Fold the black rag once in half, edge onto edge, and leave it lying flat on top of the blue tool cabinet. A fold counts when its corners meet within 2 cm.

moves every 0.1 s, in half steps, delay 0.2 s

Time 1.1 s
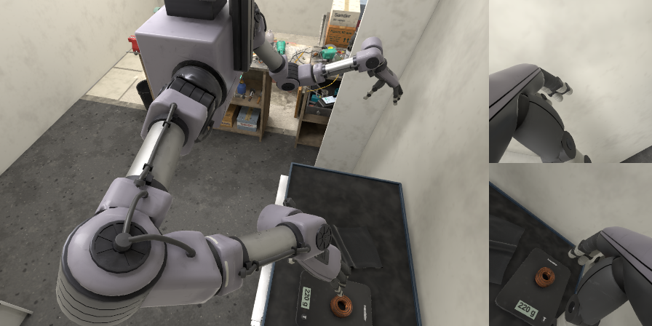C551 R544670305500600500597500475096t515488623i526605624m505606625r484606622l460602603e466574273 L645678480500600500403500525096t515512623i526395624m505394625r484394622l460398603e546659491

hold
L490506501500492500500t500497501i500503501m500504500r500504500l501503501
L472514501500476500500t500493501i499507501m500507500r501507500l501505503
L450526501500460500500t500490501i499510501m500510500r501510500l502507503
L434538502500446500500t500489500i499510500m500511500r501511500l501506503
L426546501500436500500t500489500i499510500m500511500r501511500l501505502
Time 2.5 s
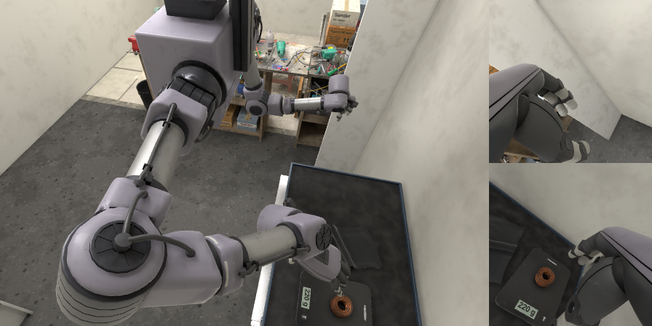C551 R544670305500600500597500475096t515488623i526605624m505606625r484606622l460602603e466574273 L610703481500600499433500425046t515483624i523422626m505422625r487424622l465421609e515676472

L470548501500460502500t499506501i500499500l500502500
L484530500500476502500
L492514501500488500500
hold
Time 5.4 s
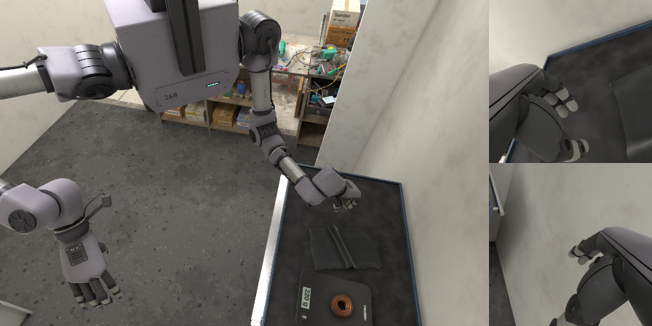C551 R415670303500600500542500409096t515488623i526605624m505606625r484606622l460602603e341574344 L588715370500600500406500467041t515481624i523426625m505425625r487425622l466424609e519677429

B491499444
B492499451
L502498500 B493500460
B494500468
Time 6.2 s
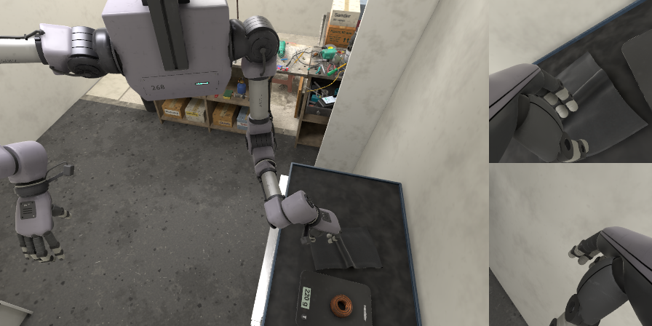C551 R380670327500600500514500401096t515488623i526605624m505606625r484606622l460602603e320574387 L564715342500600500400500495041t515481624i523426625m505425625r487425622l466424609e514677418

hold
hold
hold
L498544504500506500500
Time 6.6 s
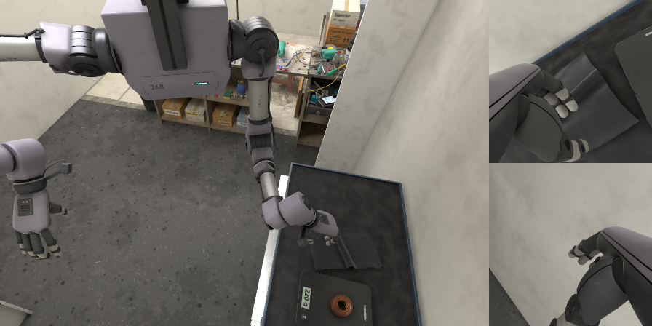C551 R378670328500600500513500401096t515488623i526605624m505606625r484606622l460602603e319574389 L563715341500600500400500496041t515481624i523426625m505425625r487425622l466424609e514677418

L497584506500510500500
L497584508500508500500
L500552502
L500522498
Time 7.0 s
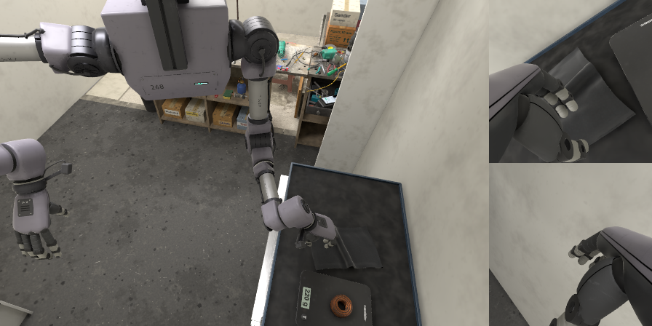C551 R378670328500600500513500401096t515488623i526605624m505606625r484606622l460602603e319574388 L563723341500600500400500500041t515481624i523426625m505425625r487425622l466424609e514677420

hold
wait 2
L500504500
L500506500
Lt500497500i500503500m500503500r500504500l501503500
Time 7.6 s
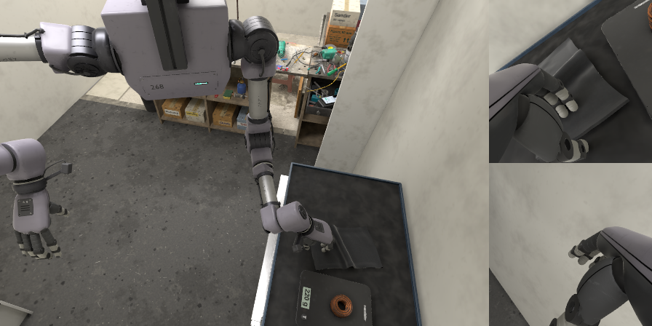C551 R378670328500600500513500401096t515488623i526605624m505606625r484606622l460602603e319574389 L563730341500600500400500501040t515481624i523426625m505426625r487425622l466424609e514677420

Lt500495500i500504500m500504500r500505500l501504500
Lm500504500l501504500
Lt500496499i500502500m500501500r500504500l501505500
Lt502482496i499509498m500504499r500504500l501505500
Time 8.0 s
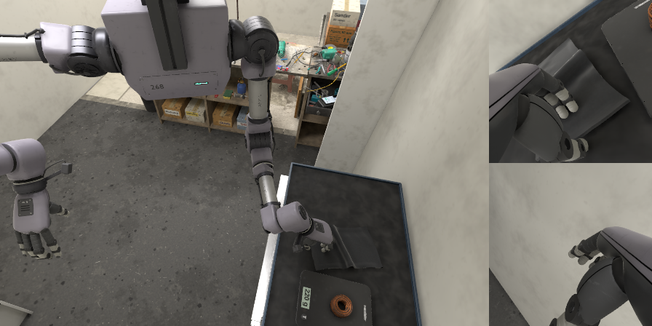C551 R378670328500600500513500401096t515488623i526605624m505606625r484606622l460602603e319574389 L563730341501600500400501501036t515479624i523428625m505428625r487428622l466427609e514677420

L498506502t503470490i499516496m500507498r500504500
Lt504466486i498519494m500510497l501503500
Lt503475488i499515495m500510498r500504500l501504500
Lt502483492i499513496m500507499r500504500l501505500
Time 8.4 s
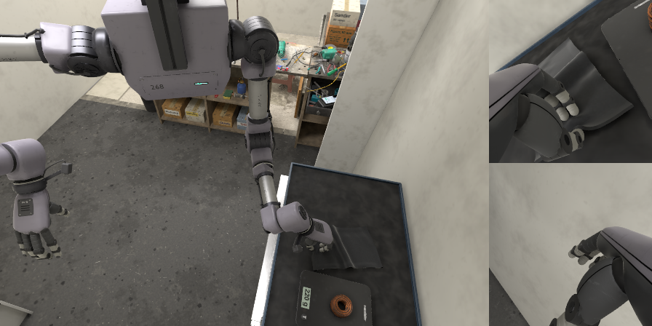C551 R378670328500600500513500401096t515488623i526605624m505606625r484606622l460602603e319574389 L563730341501600500400501501021t516468622i522433624m505431624r487432622l467432610e514677420

L498504502t502487494m500506499r500505500l501505500
Lt502491497i499512497m500505499r500505500l501504500
L500506502t501497500i499509498m500503500l501504500
Lt502487494i499514495m500506498r500503500
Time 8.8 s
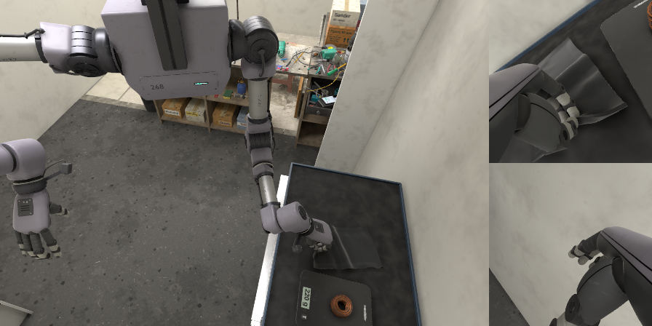C551 R378670328500600500513500401096t515488623i526605624m505606625r484606622l460602603e319574389 L563730341501600500400501501000t516452618i522439623m505439623r488438622l469437610e514677420

L498506502t503482491i499517494m500508498r500503500l501503500
Lt503479489i498518493m500509497
Li498519493
L498506502t504478488i498520492m500509497r500502500l500501500
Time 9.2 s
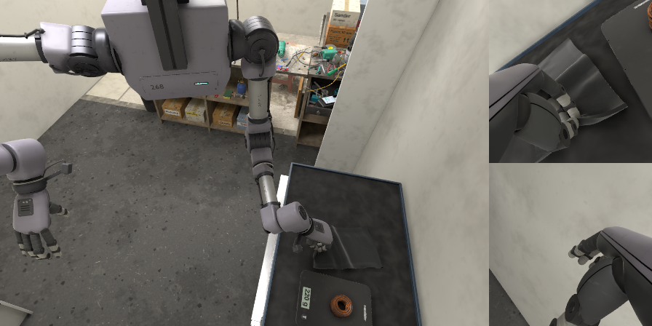C551 R378670328500600500513500401096t515488623i526605624m505606625r484606622l460602603e319574389 L563730341501600500400501501000t516453619i522440624m505441624r488443622l470442610e514677420

Lt504478487m500510496r500502500l500502500
L498506502t504477487i498520491r500502500
Li498521491m500511496r500502500l500502500
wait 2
L498506502t504476486m500511495r500501500l500501500
Li498522491
hold
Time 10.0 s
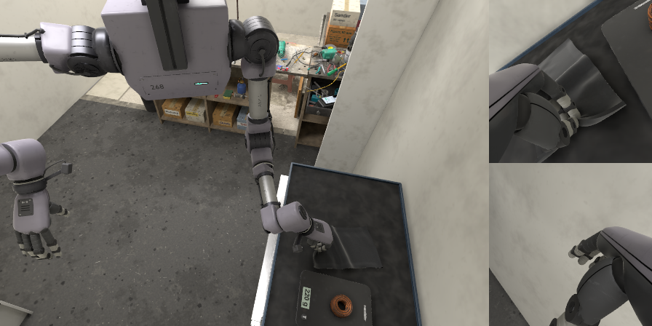C551 R378670328500600500513500401096t515488623i526605624m505606625r484606622l460602603e319574389 L563730341501600500400501501000t516452619i521441625m505442625r489446622l470445610e514677420

Lm500512495r500501500l500501500
Lt504475485
Li498522490r500501500l500501500
L498500500500500500500
L494492501501500506500
L488480503503500514500m500512495
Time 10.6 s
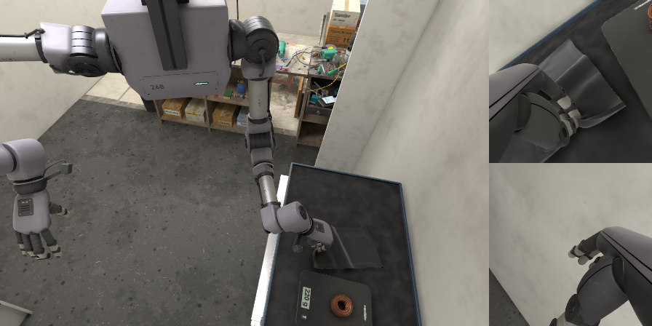C551 R378670328500600500513500401096t515488623i526605624m505606625r484606622l460602603e319574389 L563730341501600500400501501000t515452620i521442625m505442625r489448622l471446610e514677420

L490462501502500518500r500501500l500501500
L492448499500500522500
L498446500500500522500
L506454501502500520500
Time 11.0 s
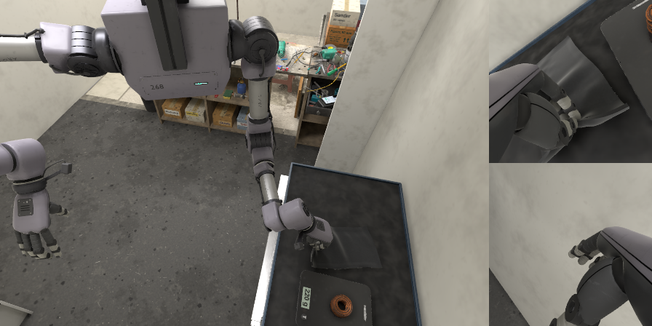C551 R378670328500600500513500401096t515488623i526605624m505606625r484606622l460602603e319574389 L561726342493600500400493501000t514452620i521443625m505442625r489448622l471447610e515677420

L508468501503500514500
hold
L500498500500500502500
hold
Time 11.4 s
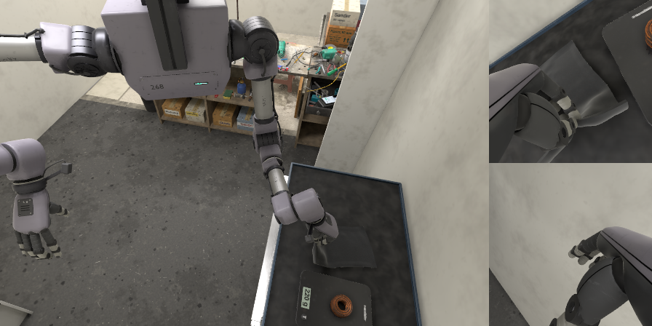C551 R378670328500600500513500401096t515488623i526605624m505606625r484606622l460602603e319574389 L561716342479598501402479501000t514452619i521444625m505442626r489449622l471448610e521676419

hold
hold
hold
hold
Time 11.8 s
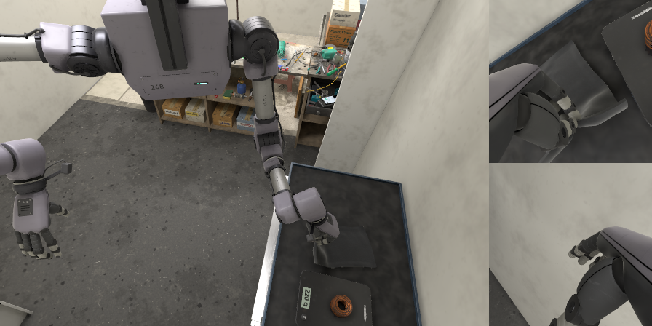C551 R378670328500600500513500401096t515488623i526605624m505606625r484606622l460602603e319574389 L561716342479598500402479501000t514451619i521444625m505442626r489449622l471448610e522676419

hold
L518486500499500506500
L538470502499500512500
L564462502500498518500
L576468503500498522500
L588482503500498524500
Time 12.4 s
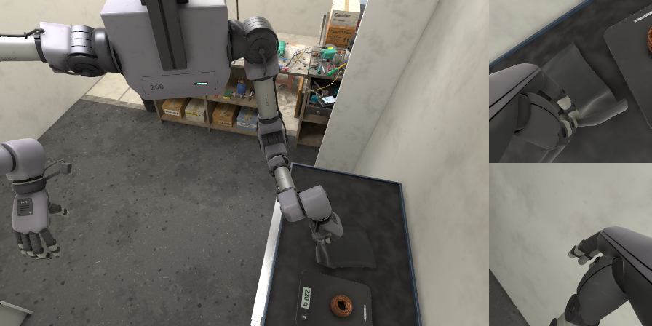C551 R378669328500600500513500401096t515488623i526605624m505606625r484606622l460602603e319574389 L564713342475597500403475501000t514451619i521444625m505442626r489449622l471448610e528675419

L594496503501498526500
L594512501501498526500
L588526501500500524500t506475485
L582540502498500524500
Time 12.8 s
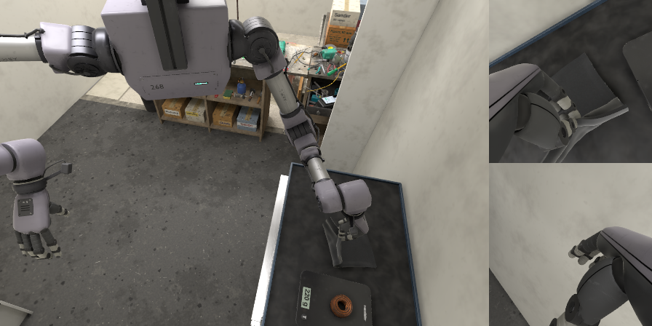C551 R378670328500600500513500401096t515488623i526605624m505606625r484606622l460602603e319574389 L581709342458591500409458499000t514452619i521444625m505442626r489449622l471448610e553666421

L576550503498498524500
L566556500500498522500
L552556501500500518500
L534548499499500514500
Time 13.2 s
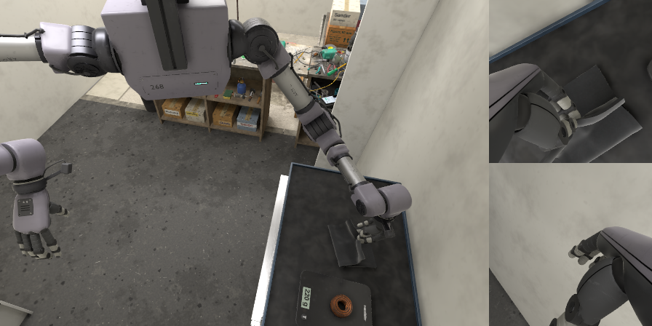C551 R378670328500600500513500401096t515488623i526605624m505606625r484606622l460602603e319574389 L598716343442582499418442499000t514451620i521444625m505442626r489449622l471448610e564657416

L522538500499500508500
L510522499
hold
hold
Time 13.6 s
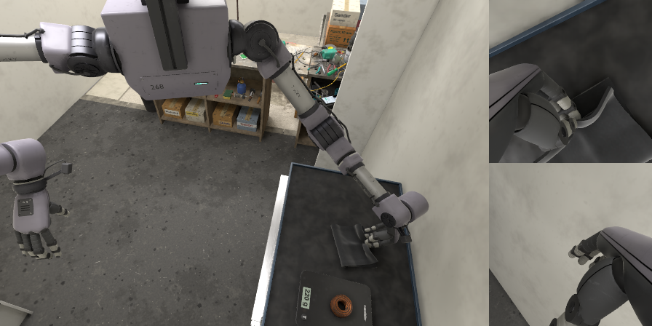C551 R378670328500600500513500401096t515488623i526605624m505606625r484606622l460602603e319574389 L607726343433574498426433499000t514452620i521444625m505442626r489449622l471448610e565652402

hold
hold
hold
L500498500t506475486
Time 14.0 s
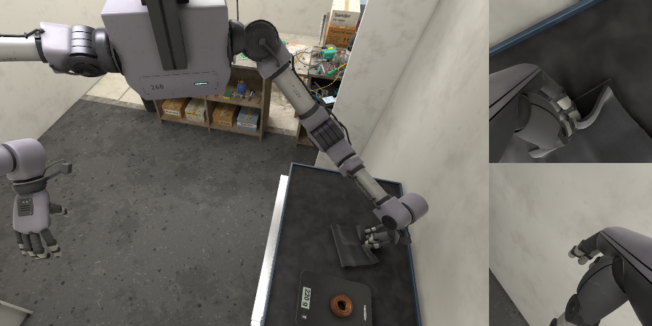C551 R378670328500600500513500401096t515488623i526605624m505606625r484606622l460602603e319574389 L607727343433574499426433499000t514451620i521444625m505442626r489449622l471448610e565652401

L500496500t504484492i499514494m500508496r500497500l499497500
L502494500t502504501i500502498m500500498r499492500l499495500
L512492501t501518504i501493500m500494499r499490500l498492500
L544488500501500490500t501521505i501492500m500494500l498489500
L574484499500500478500t502521505i501492501m500494501r499493500
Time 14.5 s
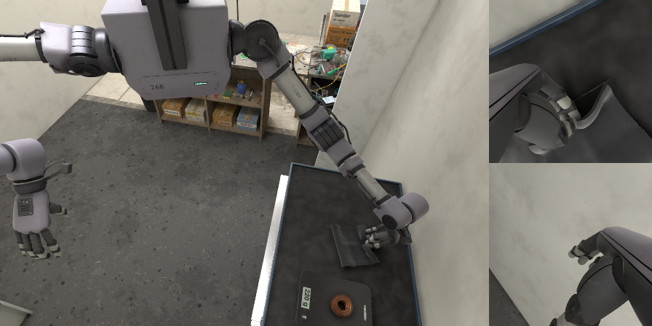C551 R378670328500600500513500401096t515488623i526605624m505606625r484606622l460602603e319574389 L607726343433575499425433499000t514452620i521443625m505441626r489446622l470445610e565652401

L574468499501500470500t500508502i500497501m500498501
L554450501501500468500t500501500
L532428503499500466500i500501500
L508418501499500470500t500498499
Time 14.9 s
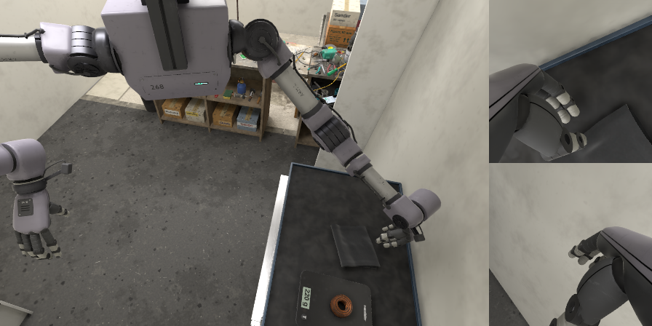C551 R378670328500600500513500401096t515488623i526605624m505606625r484606622l460602603e319574389 L621721343446584499416446499024t515473625i522434626m505435626r488436622l468435610e567648398

L492424501500500478500
L486442499500500484500t500499500
L490468499
hold
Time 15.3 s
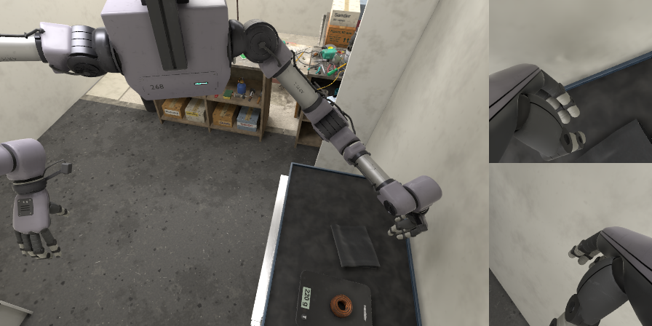C551 R378670328500600500513500401096t515488623i526605624m505606625r484606622l460602603e319574389 L623706343464593499407464499021t515471624i522435626m505435626r488435622l468434610e570651411

hold
hold
hold
hold
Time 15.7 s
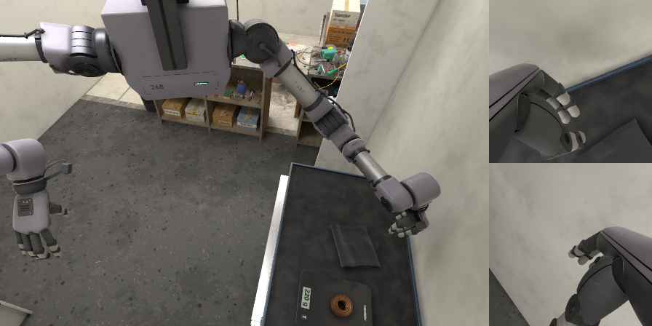C551 R378670328500600500513500401096t515488623i526605624m505606625r484606622l460602603e319574389 L622703343465594499406465499020t515471624i522435626m505435626r488435622l468434610e571651414

hold
hold
hold
hold
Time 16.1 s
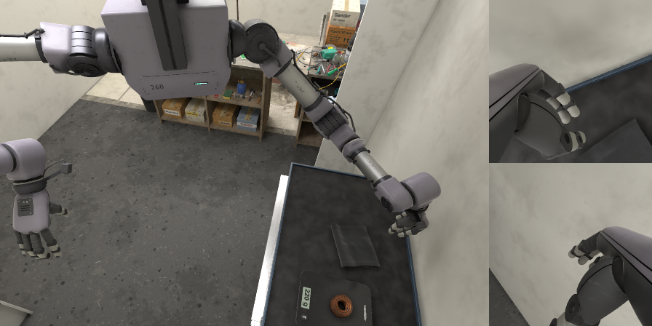C551 R378670328500600500513500401096t515488623i526605624m505606625r484606622l460602603e319574389 L622703343465594499406465499020t515471624i522435626m505435626r488435622l468434610e571651414

hold
hold
hold
hold
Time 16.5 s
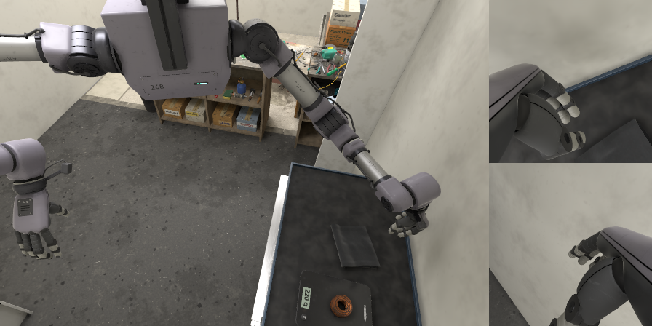C551 R378670328500600500513500401096t515488623i526605624m505606625r484606622l460602603e319574389 L622703343465594499406465499020t515471624i522435626m505435626r488435622l468434610e571651414

done
